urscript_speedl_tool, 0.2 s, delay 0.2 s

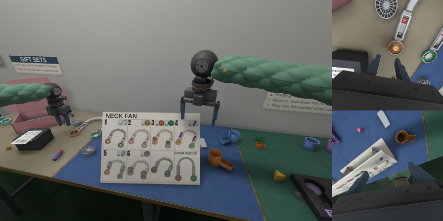R 124 284 475, 0 100 0, 92 0 -38, 110. L -612 459 711, 0 100 0, 100 0 -9, 40. Base. Camera 551, 0 46 89, 100 0 0

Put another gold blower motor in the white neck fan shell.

speedl(in_tool([0.000, 0.000, 0.000, 0.00, 0.00, 0.00]), a=5) # right
rq_move(0) # right
speedl(in_tool([-0.113, -0.150, -0.076, -0.01, 0.01, 0.67]), a=5) # left
rq_move(162) # left
set_base([0.000, 0.000, 0.00])
